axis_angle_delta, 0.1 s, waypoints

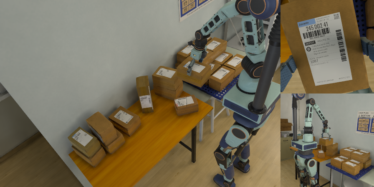R 397 32 1055, 17 3 -98, 10 -99 -1, 131. Base. Camera -331 1011 2027, 60 -41 -68, -67 -72 -16

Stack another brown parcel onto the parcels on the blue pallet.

position: 0.0 -2.9 0.1; rotation: -0.57 -0.08 0.82 1.3; gripper: 12.7
base: 0.0 0.0 0.0
